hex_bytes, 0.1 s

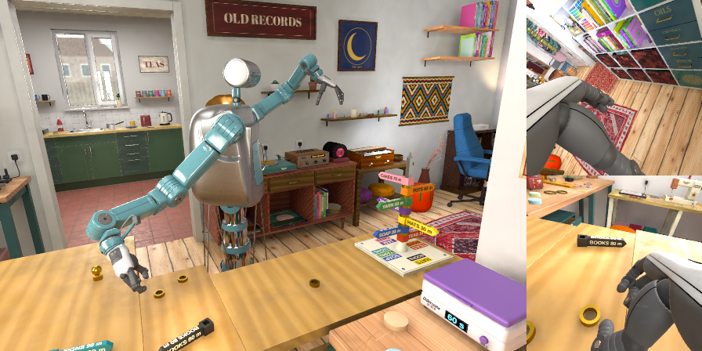R -346 517 766, 52 84 14, 26 -1 -96, 28, tips 16 17 107, 16 77 108, 6 44 74. L 328 64 1590, 0 100 0, -99 0 11, 96, tips 15 12 123, 21 -106 124, 4 -106 125. Base. Camera 559, -1 26 97, 100 3 0

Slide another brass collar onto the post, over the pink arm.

80D7FD85381182280BBF78008268008007E67F38008007F2800800800800800800000800800800800800800800800800800800800
